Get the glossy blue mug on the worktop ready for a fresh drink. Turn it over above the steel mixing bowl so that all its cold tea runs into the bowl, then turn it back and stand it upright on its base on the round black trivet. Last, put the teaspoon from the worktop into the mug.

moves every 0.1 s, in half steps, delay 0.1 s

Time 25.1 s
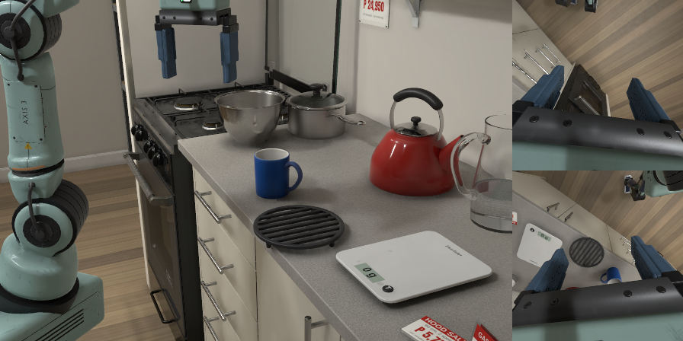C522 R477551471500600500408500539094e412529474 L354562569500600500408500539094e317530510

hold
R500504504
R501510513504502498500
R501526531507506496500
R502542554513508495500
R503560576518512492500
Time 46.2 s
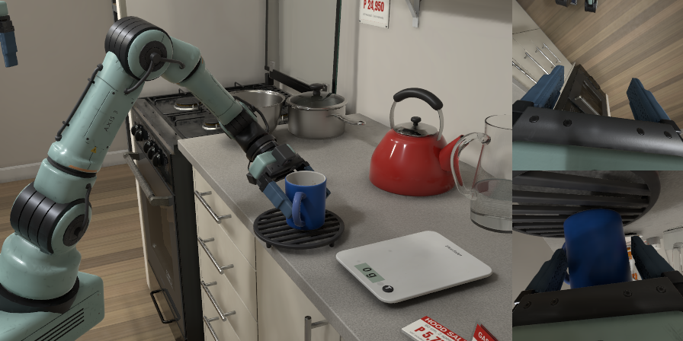C522 R524623507559557443569501572094e450543496 L354562569500600500408500539094e317530510

hold
R498500501
R494494506
R485484515
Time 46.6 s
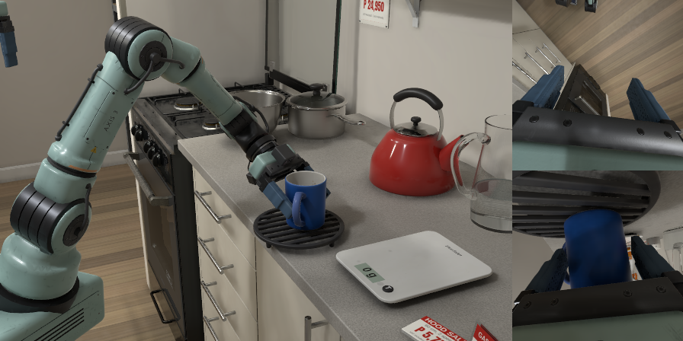C522 R524623507559557443569501572094e450543496 L354562569500600500408500539094e317530510

R473466529502500499500
R461452549503502501500
R454446574508506507500
R451450598516510516492
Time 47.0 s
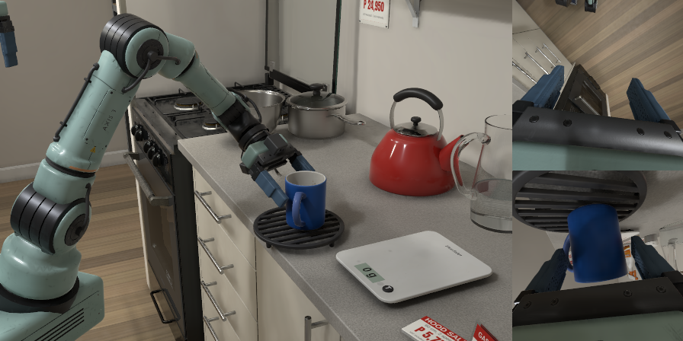C522 R519617512559558444569500572094e449542495 L354562569500600500408500539094e317530510

R457466617528516526500
R465484631536522533488
R477502641544526538500
R485512646550528541488
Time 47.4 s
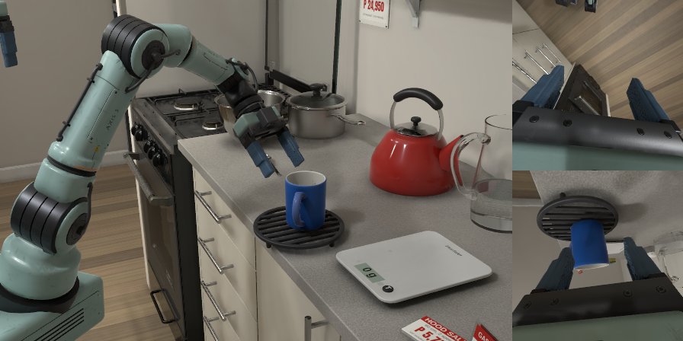C522 R512612531544574449576499565074e448543500 L354562569500600500408500539094e317530510

R490516647555528541500
R494518650560528538489
R495516652561528535500
R496518651561530532491
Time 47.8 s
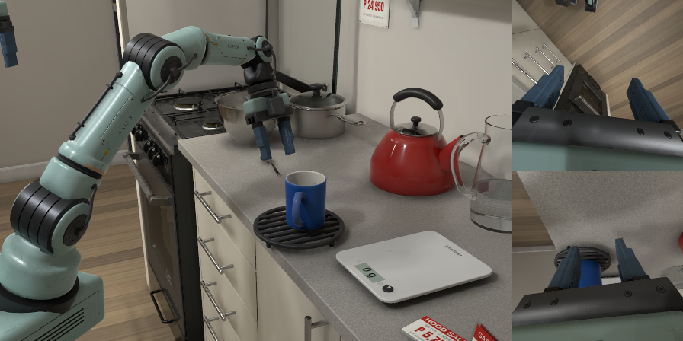C522 R510614556518594470586500552051e453552513 L354562569500600500408500539094e317530510

R497528648559528529500
R499540638557528525500
R500560612549522519500
R502570581540520514500
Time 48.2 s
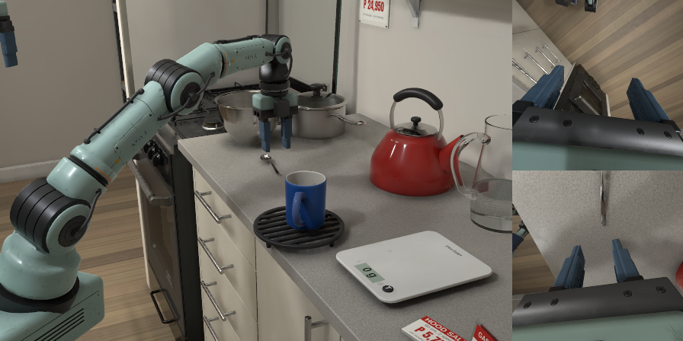C522 R509619580499600501593500538042e460566523 L354562569500600500408500539094e317530510

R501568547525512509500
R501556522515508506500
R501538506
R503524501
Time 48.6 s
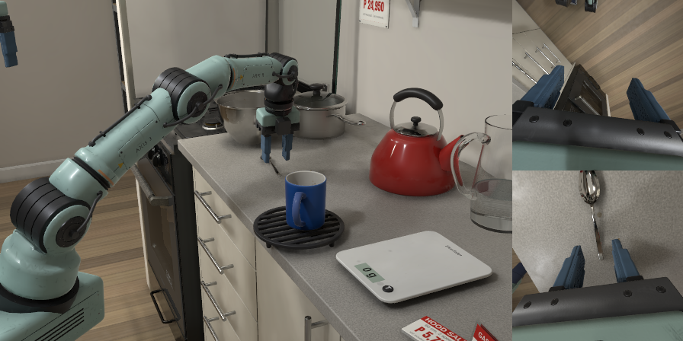C522 R509629588494599516595501531042e463570523 L354562569500600500408500539094e317530510

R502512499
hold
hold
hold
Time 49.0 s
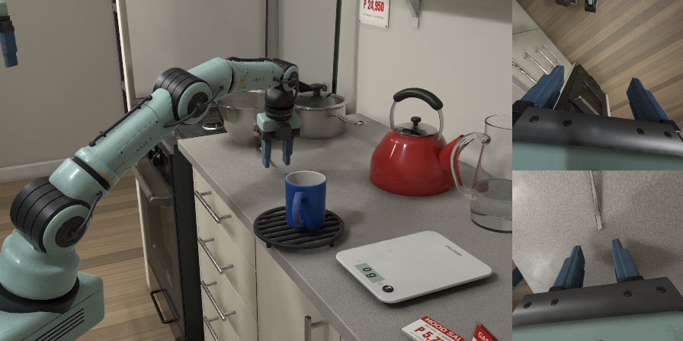C522 R509632588494598516595501531042e463570523 L354562569500600500408500539094e317530510

hold
R499498510504500500500
R496494523510502501500
R493490545519502505500
